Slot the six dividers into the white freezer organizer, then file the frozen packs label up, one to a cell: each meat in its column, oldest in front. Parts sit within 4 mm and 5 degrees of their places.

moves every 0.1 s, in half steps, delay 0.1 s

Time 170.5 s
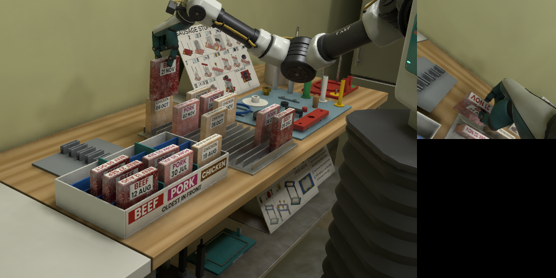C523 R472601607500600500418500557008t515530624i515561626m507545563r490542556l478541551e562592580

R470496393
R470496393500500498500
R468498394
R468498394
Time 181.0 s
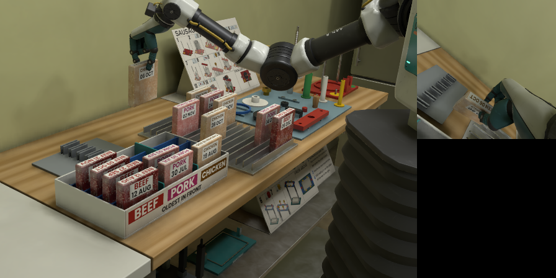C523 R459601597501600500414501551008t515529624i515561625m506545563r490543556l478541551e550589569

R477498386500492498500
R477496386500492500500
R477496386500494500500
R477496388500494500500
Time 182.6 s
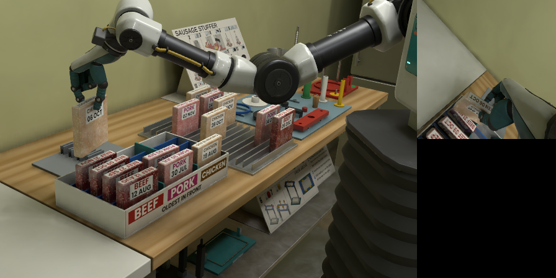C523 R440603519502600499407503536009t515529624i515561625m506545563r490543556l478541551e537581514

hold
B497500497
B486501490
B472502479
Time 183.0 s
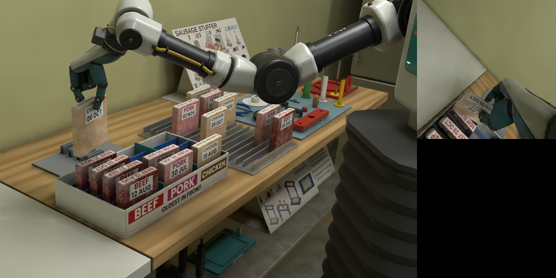C523 R440603519502600498407503536009t515529624i515561625m506545563r490543556l478541551e538581514

B458503469
B448504461
B442504457
B441504456
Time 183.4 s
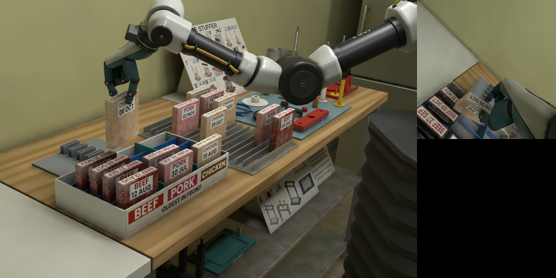C523 R465602539502600498411503546009t515529624i515561625m506545563r490543556l478541551e565582525

Rt502515496i502487496 B446504459
B452504464
R491500495502500500500 B464503472
B478502483
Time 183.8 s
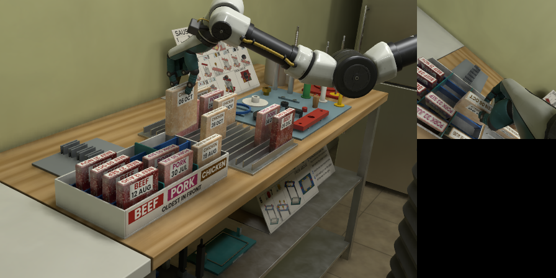C523 R495602557502600498417502556008t515530624i515562625m506545563r490543556l478541551e589580531

R492502499
hold
hold
hold
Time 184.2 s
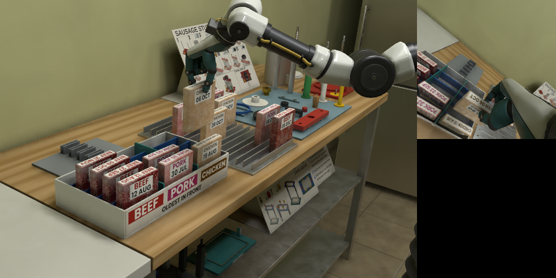C523 R498603560502600499418502557008t515530624i515562625m506545563r490543556l478541551e592580532

hold
hold
hold
hold
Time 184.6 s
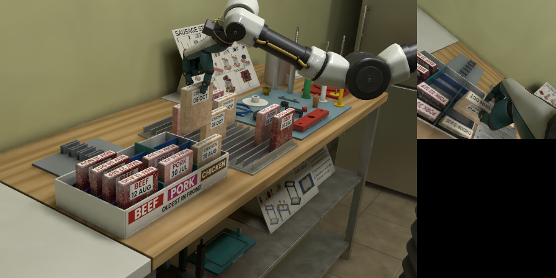C523 R499602560502600499418502557008t515530624i515562625m506545563r490543556l478541551e592581532

hold
hold
R496510501
R494530503
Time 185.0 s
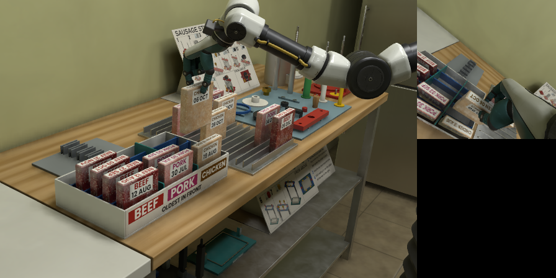C523 R498603560502600499418502557008t515530624i515562625m506545563r490543556l478541551e592581532

R496564503
R500590500
R502604498500500500500
R502600498
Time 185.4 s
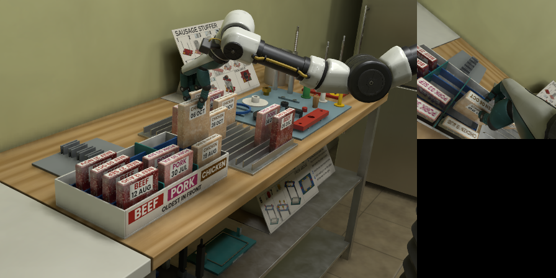C523 R497616561502600498418503557008t515530624i515562625m506545563r490543556l478541551e593584533

R502582500500500500500
R504562499
R504538497
R504522497
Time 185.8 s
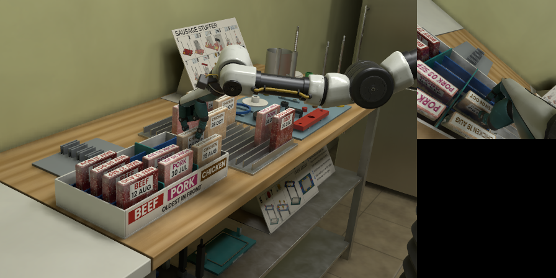C523 R497636561503600498418503557008t515530624i515562625m506545563r490543556l478541551e595587533

R502506498
hold
hold
R501506494t502510498i502489497
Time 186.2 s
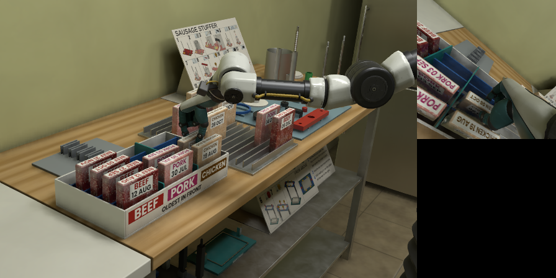C523 R497638561502600499418502557008t514530624i515562625m506545563r490543556l478541551e595587533

Rt501503499i501496499
Rt500499500i500501500
R503500495t500497500i499503500
R504482497t500496500i499505500
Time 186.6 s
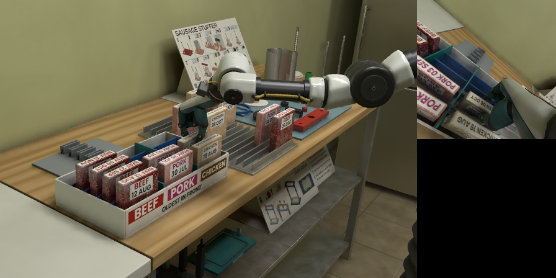C523 R497638561502600498418503557011t514528624i515563626m506545563r490543556l478541551e595586533

R502460500t501493500i500508500m500498503r500498503l500500503
R507442503i500506500m500497505r500496505l500499503
R513436508t501498500i500503500m500500506r500499505l501498506
R534456525t501501500m500500506r500499503l500499504
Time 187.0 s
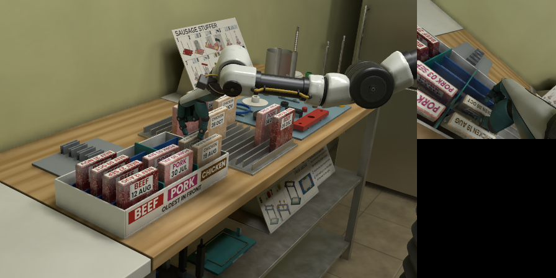C523 R497630562502600498418503557020t514522624i515571625m506542567r490540560l478541554e596587533

R557478542500500500500m500501506r500500502l500500503
R578496559t500501500m500500502r500500502l500500502
R589498567m500500502r500500502
R594502571500500500500m500500502r500500502
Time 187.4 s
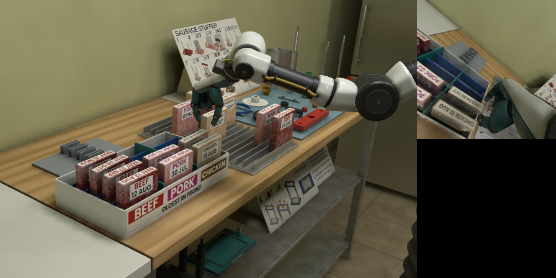C523 R510627572502600498418502557019t515523624i515571626m507543572r490541563l478540558e606600540

R593500569r500500502l500500501
R593502569502500500500r500500502
R594502571r500500502
R592502571500500500500l501499501
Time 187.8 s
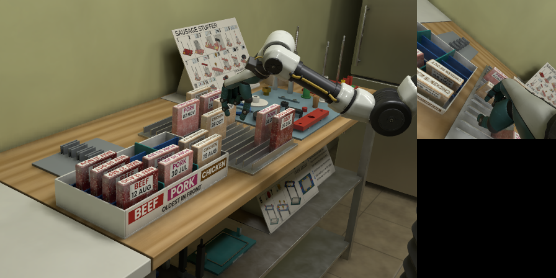C523 R527627585501600499418501557019t515523624i515571626m507543574r490541565l478540559e618609550

R594500573
R596500572500500500500
R591500569
R582500560
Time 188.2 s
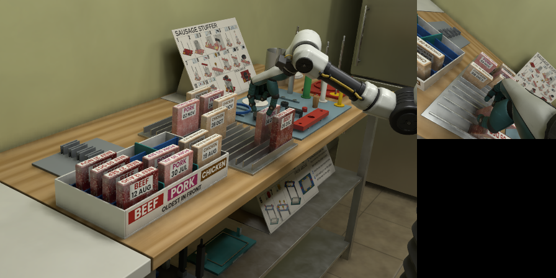C523 R549628602500600499418501557019t515523624i515571626m507543574r490540566l479539560e645611576

R571498552500500500500
R550498537
R529498520
R513498506
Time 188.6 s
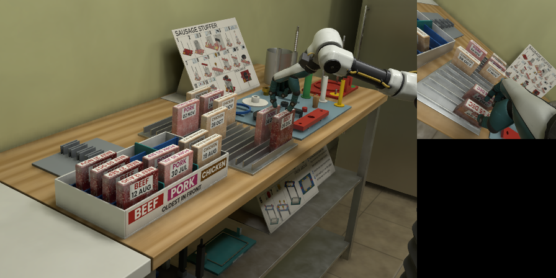C523 R563629612500600499418500557019t515523624i515571626m507543574r490540566l479539560e661602592

hold
hold
hold
R500496500
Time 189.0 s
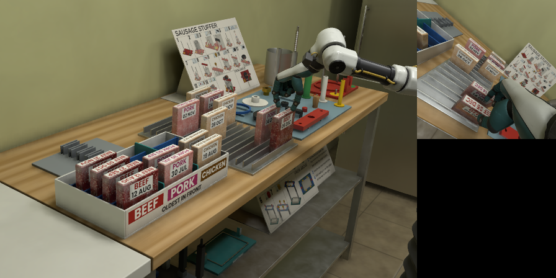C523 R564629613500600499418501557019t515523624i515571626m507543574r490540566l479539560e662601593

hold
R500512498t500505500i500494500
R500538498
R499544496i500494500
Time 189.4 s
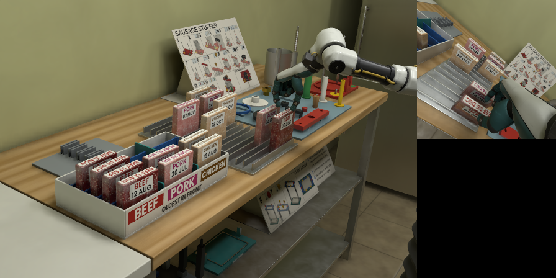C523 R564630613500600499418501557017t515524624i515570626m507543574r490540566l479539560e662601592

R500528498t500504500i500494500
R500508498t500504500i501494500
R502500498t500504500i500498500
Rt500503499i501495498
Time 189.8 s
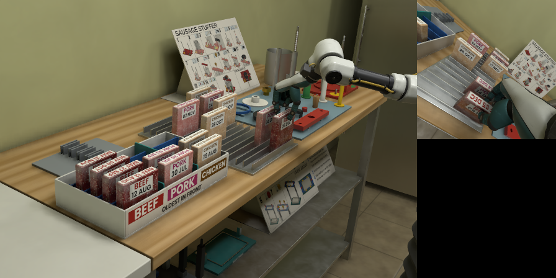C523 R563637613500600499418501557009t515529625i515563626m507543574r490540566l479539560e662605589

Rt501508497i502489496m500500498r500500498l500500498
R500500498t501513496i502484495m500500497r500500497
Rt501514496m500500497l501500497
Rm500500497r500500497
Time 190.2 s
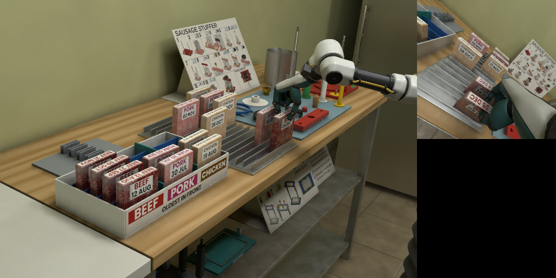C523 R564637613500600499418501557008t515529624i515561625m507543572r490540564l479539558e662605589

R500490498i502487496m500500497r500500497l501501497
R500474498m500500497
R500446498m500500497r500500497l500500498
R499416496m500500497l500500498
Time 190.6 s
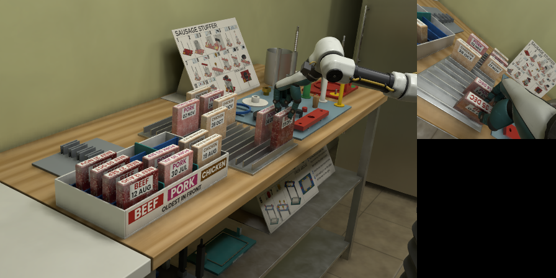C523 R564634613501600499418501557008t515529624i515561625m507544569r490540561l479540555e662604589

R499394496m500500497r500500497l500500498
R500384498
R497390492m500500497r499501498l500501498
R487406484
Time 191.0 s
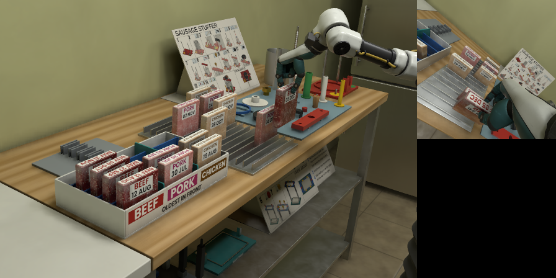C523 R563613613500600500418500557008t515529624i515561625m507544565r491540558l479540553e661593599

R473432472
R457460458t502514496m500501499r500501499l500501499
R447480445
R437492435
